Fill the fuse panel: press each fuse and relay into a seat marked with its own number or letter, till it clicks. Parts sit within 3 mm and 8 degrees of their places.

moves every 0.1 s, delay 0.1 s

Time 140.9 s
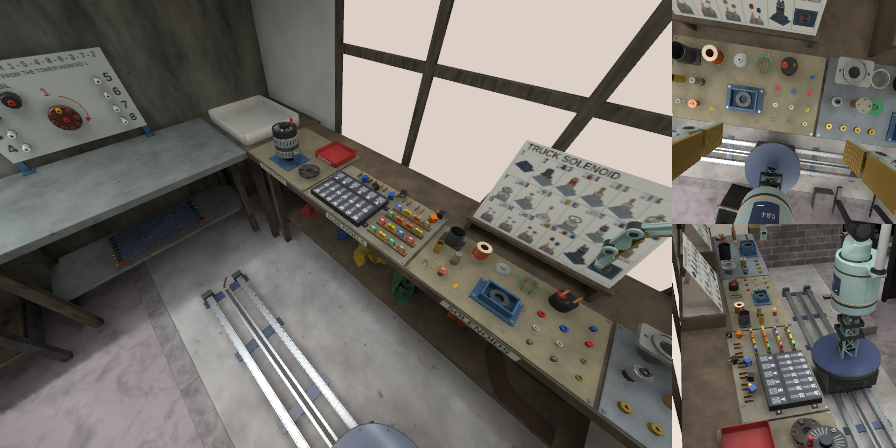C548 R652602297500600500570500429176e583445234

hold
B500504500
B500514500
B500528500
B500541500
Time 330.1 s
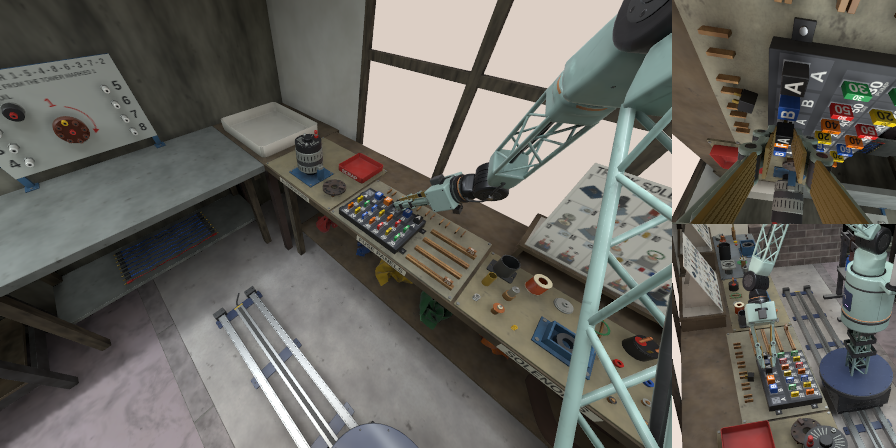C548 R569662424451571551428501430026e590501323

R500508500
R500510499
R500511500
R500513500
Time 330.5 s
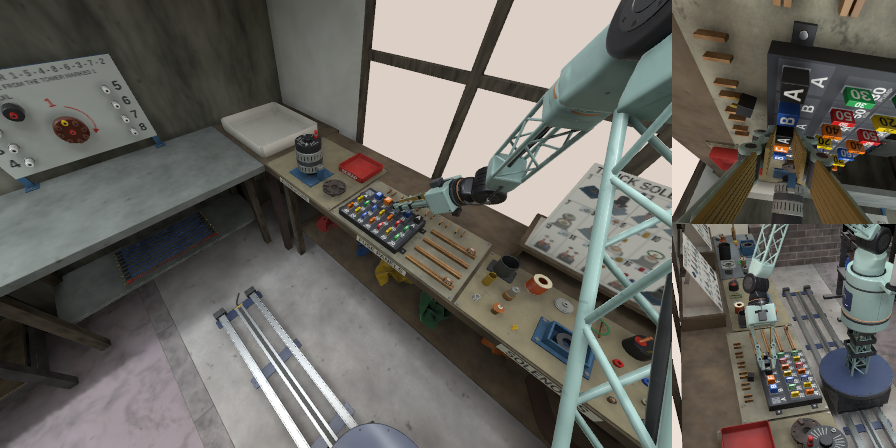C548 R569664424451570552428501430026e591503324

R500514500
R500514500
R500513500
hold
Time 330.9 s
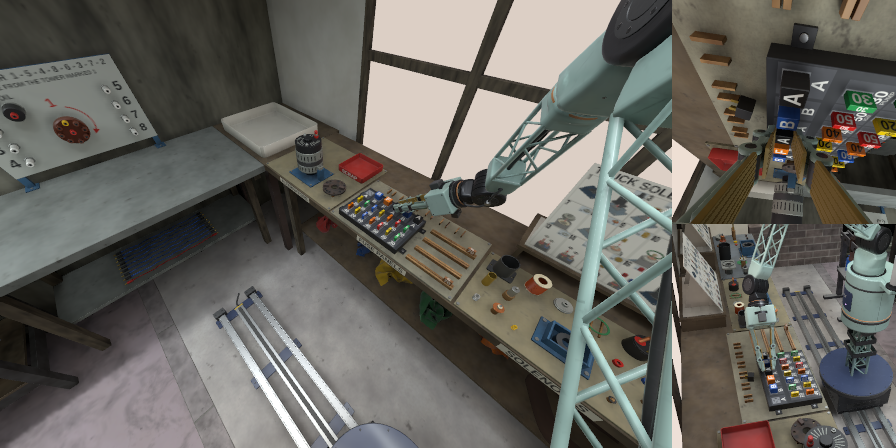C548 R570665424450569552428500430026e592504326

hold
R499506500
R499501500499500499515
R500499500
R500499500499500499500
hold
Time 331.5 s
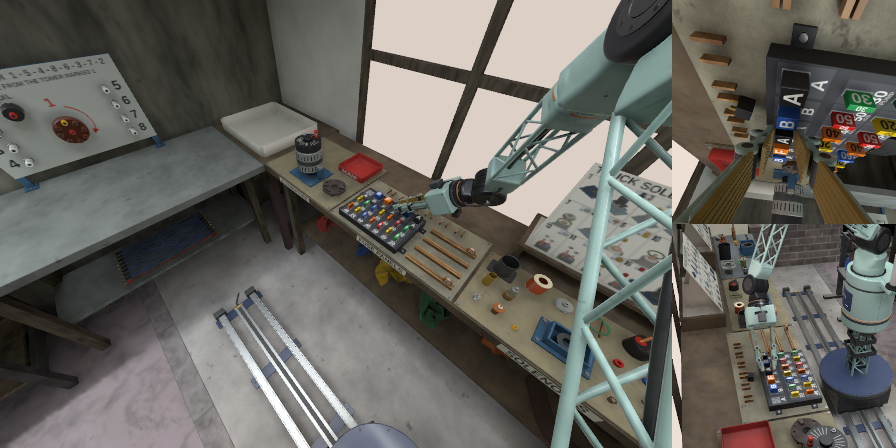C548 R569665424450570551428500430042e591503325

hold
R500495500
R500489500
R501484500500498498500
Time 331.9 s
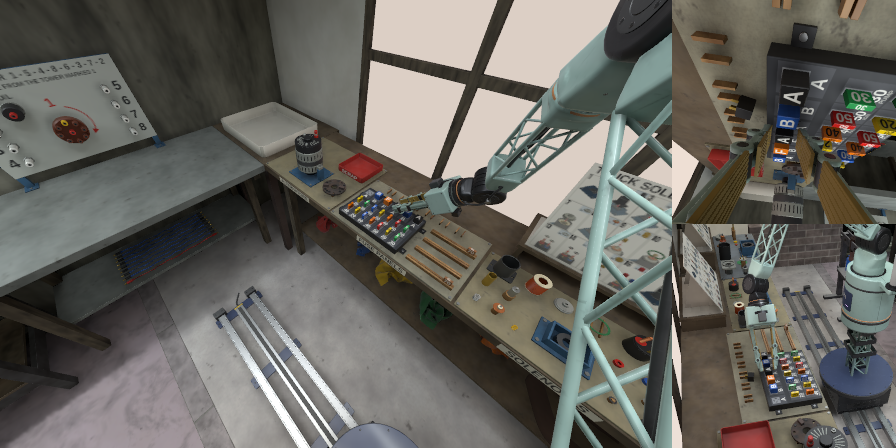C548 R569664424451570551428500430042e591503324

R502483502499495496495
R504486505498489493500
R507493507498483489500
R508498508498479486500
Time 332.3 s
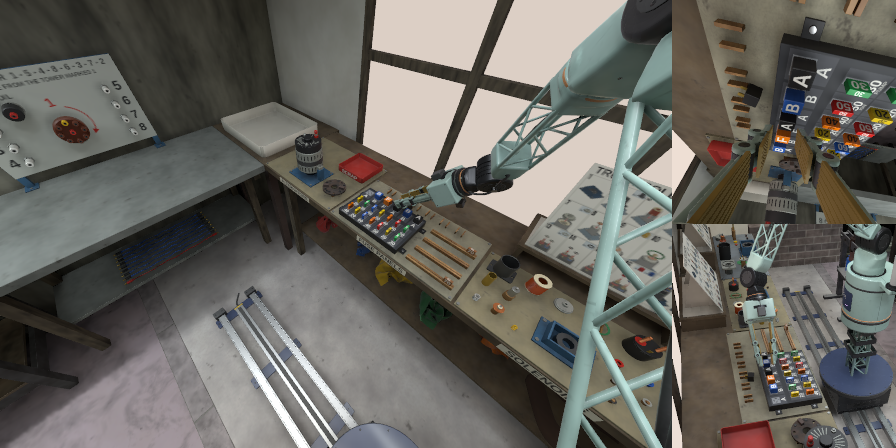C548 R570657425451574546434504425037e589498322

R508498508498478485500
R508498509497478484500
R509499510497476483500
R509499510498474482500
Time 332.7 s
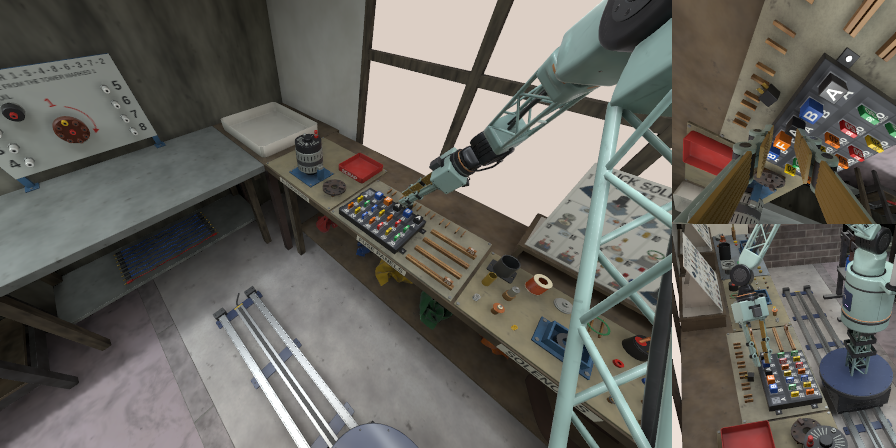C548 R574656429457587526468512406037e585502326

R509500510498472480500
R509502510497471478500
R508507511497471478500
R507513510497472479500
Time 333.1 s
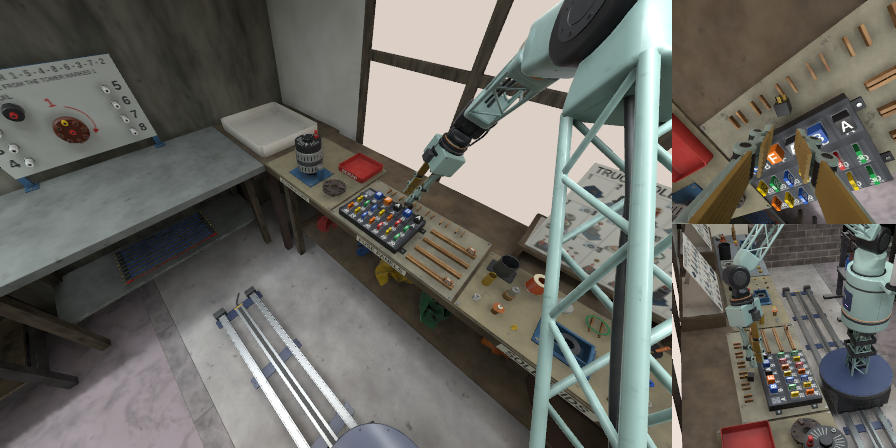C548 R578656432473596510508512401037e579506331

R506518508498476482500
R504519506499481485500
R502516503499489490500
R499512501500495495500
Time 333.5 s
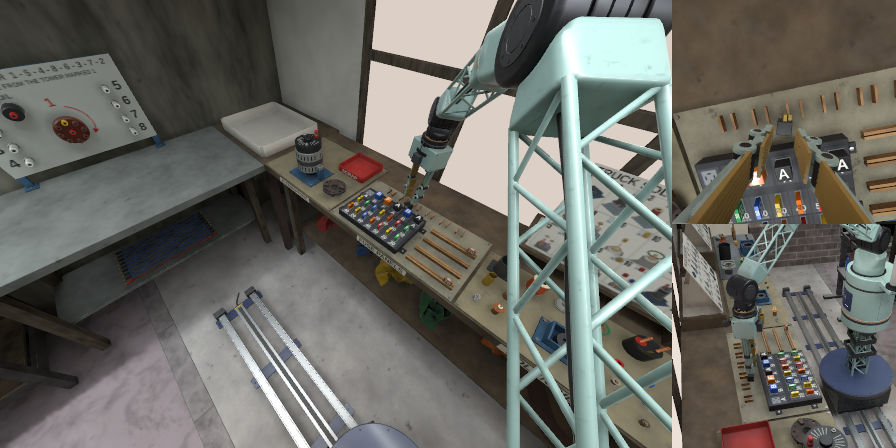C548 R582662436496600500544502410037e569514338

R500507499
hold
R499501500500500500500
hold
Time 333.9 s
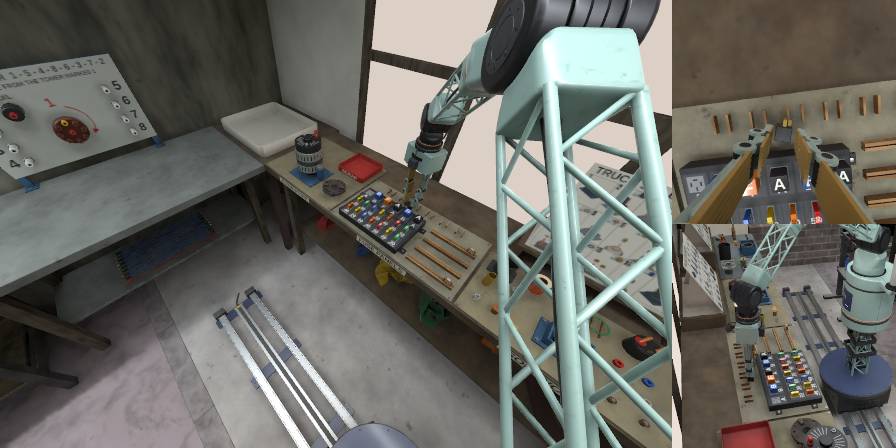C548 R582666436500600500548500412037e567515339

R499500500
hold
hold
R500504500
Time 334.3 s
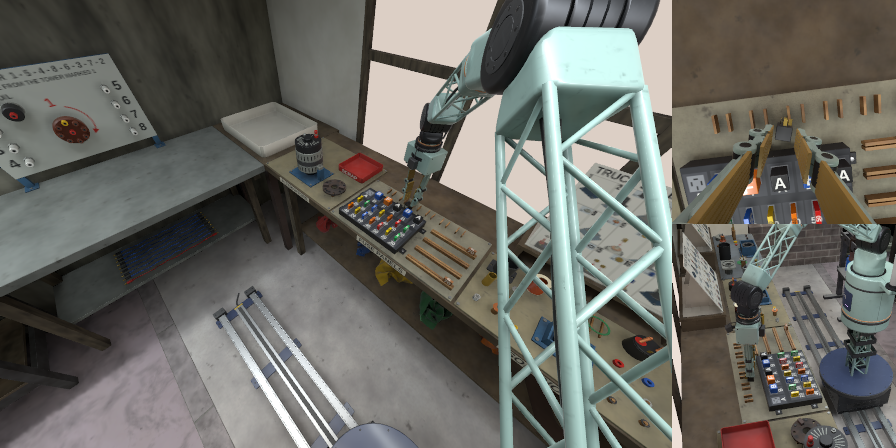C548 R581666436500600500548500412037e567515339

R500508500500501500500
R500511500
R500511500500501500500
R500509500
